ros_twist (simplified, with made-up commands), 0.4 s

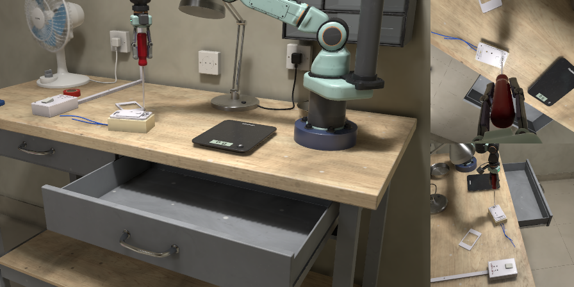R 458 -237 380, 1 -1 -100, -99 -10 -1, 28. Camera 658 1141 617, -27 -90 -35, -96 29 0

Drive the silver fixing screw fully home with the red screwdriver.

twist: {linear: {x: 0.002, y: -0.001, z: -0.001}, angular: {x: 0.01, y: -0.01, z: -2.07}}
gripper: {position: 0.000}
